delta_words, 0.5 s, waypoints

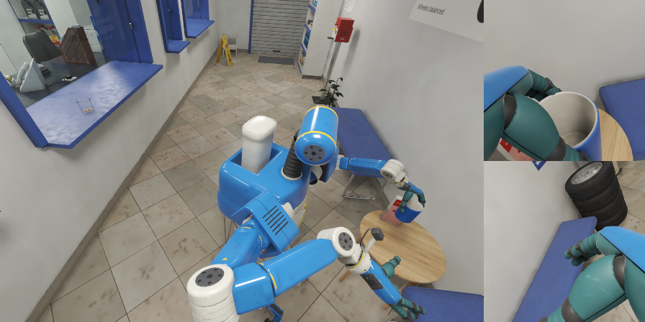R 454 592 214, 92 35 19, 9 28 -96, 96, tips 15 -12 123, 21 106 124, 4 106 125. L 825 797 617, 11 87 -48, -99 4 -15, 72, tips 15 0 125, 21 -86 126, 4 -88 126. Base. Camera 1665, 3 66 75, 100 -4 0

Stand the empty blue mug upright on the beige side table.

R left 1 down 4 tipaway 0 L down 4 tipaway 0 close 15t502469501i499530495m502516498 B500500500
